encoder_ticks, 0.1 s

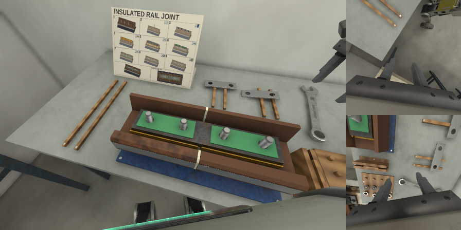R joints 88 93 -69 113 -82 108 -67, 314 -442 221, 0 -1 -100, 100 -3 0, 66. L joints 116 95 -92 115 -82 112 -68, 301 440 231, -1 0 -100, -100 0 1, 44. Torso joints 379. Base. Head -8 53. Camera 114 -10 444, 60 -8 -79, -14 -99 0
3052,3109,1262,3334,1110,3275,1281,66,3364,3123,996,3351,1120,3323,1270,44,379,0,0,2048,1957,2647

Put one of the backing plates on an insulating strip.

3014,3055,1237,3284,1057,3231,1310,66,3364,3123,995,3351,1119,3323,1270,44,379,0,0,2048,1956,2647
